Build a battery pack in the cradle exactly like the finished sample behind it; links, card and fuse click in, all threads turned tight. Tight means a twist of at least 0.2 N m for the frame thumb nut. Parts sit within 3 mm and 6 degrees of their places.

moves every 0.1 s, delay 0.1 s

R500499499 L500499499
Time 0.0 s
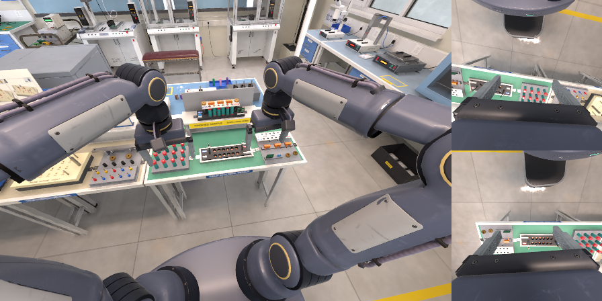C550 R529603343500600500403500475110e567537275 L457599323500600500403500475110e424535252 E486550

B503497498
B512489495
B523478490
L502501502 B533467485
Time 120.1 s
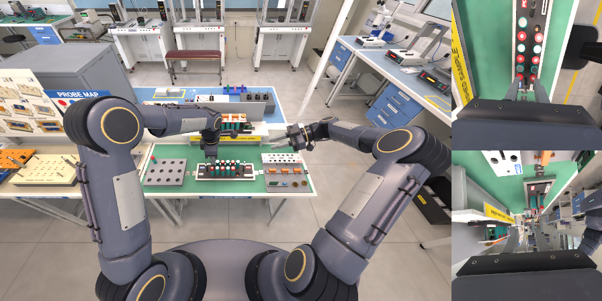C551 R545635370409542500500500400032e594569304 L480648358500600500501500400030e443548302 E500550

L446501509
L448503508
L446504508
L446506508
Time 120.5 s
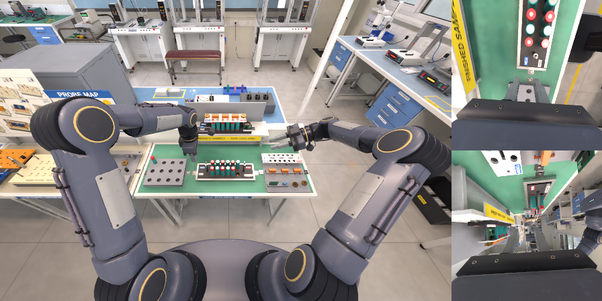C551 R545635370409542500500500400032e594569304 L455649363500600500500500400030e430549300 E500550

L447506507
L448507507
L448507507
L447507507
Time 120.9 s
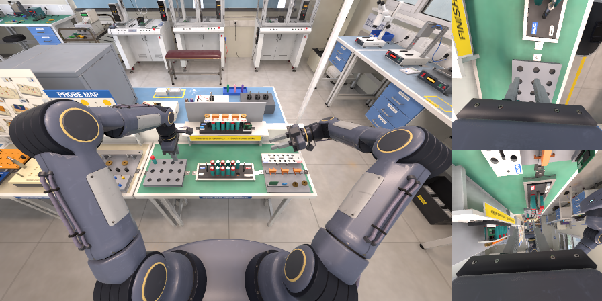C551 R545635370409542500500500400032e594569304 L434652366500600500500500400030e422552301 E500550

L447507507e478513504
L450507507
L456506505
L467504504
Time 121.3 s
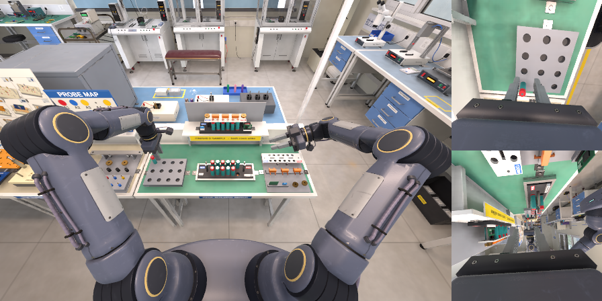C551 R545635370409542500500500400032e594568304 L413655369500600500501500400030e414556302 E500550

L481502502
hold
L500499499
hold
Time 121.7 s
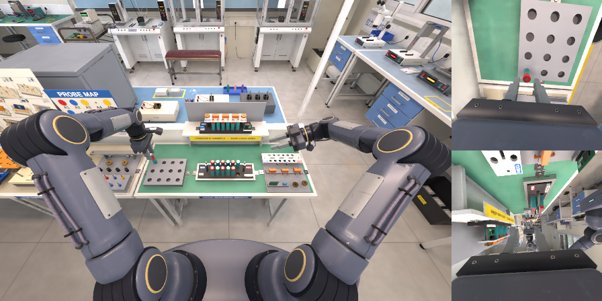C551 R545635370409542500500500400032e594569304 L406656370500600500501500400030e413558302 E500550

hold
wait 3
L501499499
hold
hold
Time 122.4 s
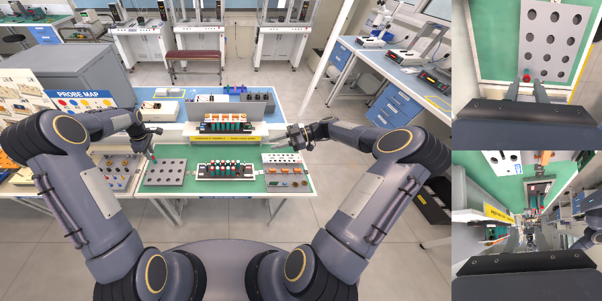C551 R545635370409542500500500400032e594569304 L407656370500600500501500400030e413557302 E500550

hold
L501506499
L501512499
L501516499
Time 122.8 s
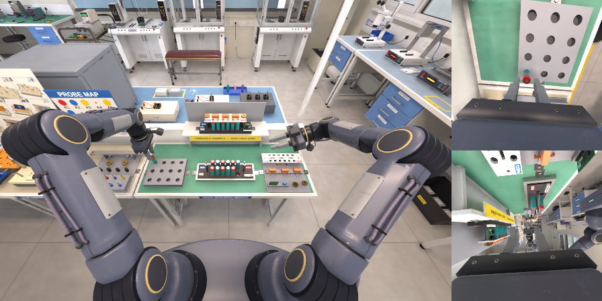C551 R545635370409542500500500400032e594569304 L407658370500600500501500400030e413558303 E500550

L500514500
L500508499
L500503499
hold
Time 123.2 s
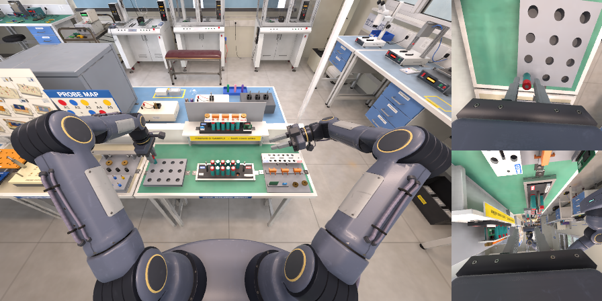C551 R545635370409542500500500400032e594569304 L407662370500600500501500400030e413560305 E500550

L500499499500500500470
L500499499
hold
hold
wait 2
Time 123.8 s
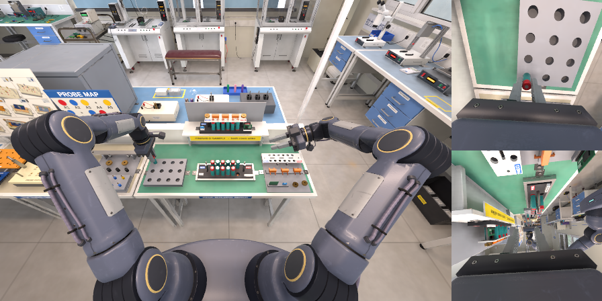C551 R545635370409542500500500400032e594569304 L407662370500600500501500400017e413560305 E500550

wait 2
L500492499500500499500
L501484499500500498500
L502471499500500494500
R498499498 L505462498500500489500
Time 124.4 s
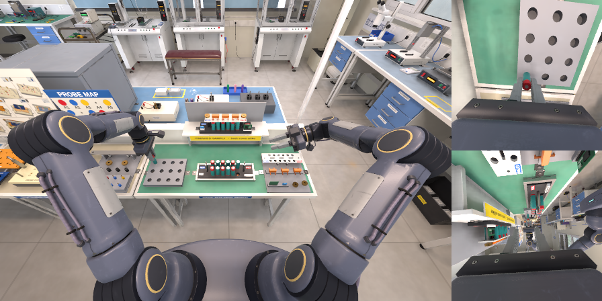C551 R545635370409542500500500400032e594568304 L407660370501600500501500400017e413559304 E500550

R487497493500500502500 L513459494500500482500
R474494488500500505500 L522463489500500477500
R461491482500499507500 L533470483500500472500
R453489478501500509500 L541478479500500469500
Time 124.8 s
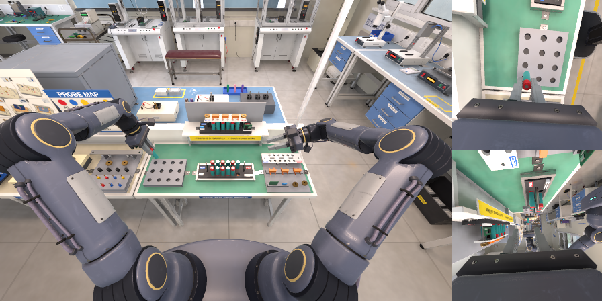C551 R540634368408539499500500400032e594567303 L413645368523597500501500400017e408555297 E500550

R448488475501500510500 L546482476500500467500
R447488475500500510500 L548482475500500466500
R448487476500500510500 L547481474500500467500e481506487
R448488476500500510500 L547481474500500467500
